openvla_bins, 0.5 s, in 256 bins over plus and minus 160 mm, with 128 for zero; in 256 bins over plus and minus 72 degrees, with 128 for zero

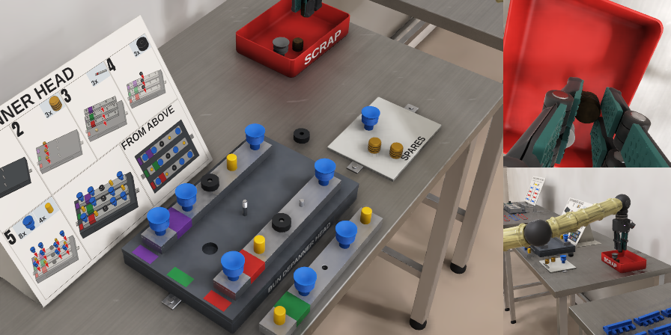R 117 -351 1657, 0 71 70, 80 42 -43, 20. Base. Camera 1871, 0 -71 -70

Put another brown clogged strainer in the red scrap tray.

134 156 170 128 128 128 22 128 128 128
